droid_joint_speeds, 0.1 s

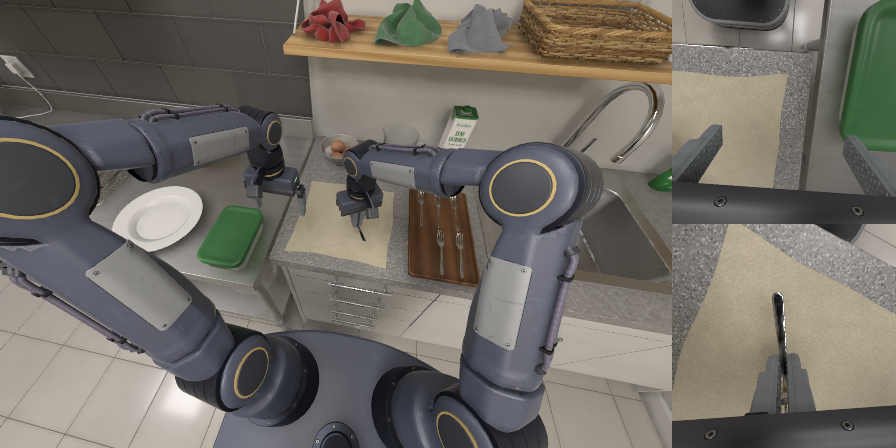R joints -28 48 9 83 -26 63 19, 469 39 73, 1 0 -100, -50 87 0, 5. L joints -5 12 1 103 -22 68 14, 415 236 156, 0 0 -100, 1 100 0, 110. Torso joints 542. Base. Head 11 54. Camera 45 15 636, 58 12 -81, 20 -98 0

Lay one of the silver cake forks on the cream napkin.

[0.12, 0.28, 0.14, -0.47, -0.10, 0.21, -0.68, 1.00, 0.00, 0.01, 0.00, -0.01, 0.00, 0.00, 0.00, 0.00, 0.000, 0.000, 0.000, 0.00, 0.00, 0.00]
